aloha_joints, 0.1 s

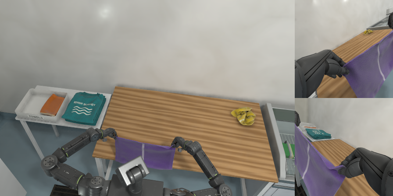R joints 41 62 -32 120 76 -58 30, 499 -197 247, 3 44 -90, 92 34 19, 0, tips 12 30 105, 18 43 106, 3 40 106, -11 38 102, -23 40 92. L joints 69 76 -70 117 91 -38 23, 499 200 246, 2 -44 -90, -92 34 -19, 0, tips 13 -35 106, 18 -46 106, 4 -44 107, -10 -38 102, -23 -40 92. Torso joints 734. Base. Camera -436 -107 1651, 69 7 -72, 14 -99 3
[1.206, 1.335, -1.223, 2.048, 1.595, -0.668, 0.410, 0.00, 0.013, -0.035, 0.106, 0.018, -0.046, 0.106, 0.004, -0.044, 0.107, -0.010, -0.038, 0.102, -0.023, -0.040, 0.092, 0.710, 1.080, -0.562, 2.093, 1.327, -1.006, 0.526, 0.00, 0.012, 0.030, 0.105, 0.018, 0.043, 0.106, 0.003, 0.040, 0.106, -0.011, 0.038, 0.102, -0.023, 0.040, 0.092, 0.734, 0.000, 0.000, 0.000]

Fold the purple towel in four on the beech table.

[1.213, 1.258, -1.215, 1.947, 1.609, -0.697, 0.370, 0.00, 0.017, -0.072, 0.086, 0.016, -0.023, 0.096, 0.004, -0.030, 0.100, -0.011, -0.038, 0.102, -0.023, -0.040, 0.092, 0.770, 1.006, -0.592, 1.987, 1.326, -1.042, 0.471, 0.00, 0.017, 0.065, 0.087, 0.016, 0.023, 0.096, 0.005, 0.029, 0.100, -0.011, 0.039, 0.102, -0.023, 0.041, 0.092, 0.734, 0.000, 0.000, 0.000]
